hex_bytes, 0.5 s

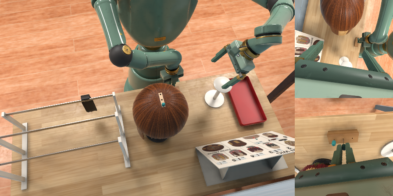R 135 1125 612, 8 98 -19, 93 0 38, 11. L 277 762 472, -48 87 -10, -20 0 98, 110. Base. Camera 1205, 0 90 43, 100 0 0

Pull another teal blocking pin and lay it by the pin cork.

8327FC8BE800800800FFF800800800800800800000800800800
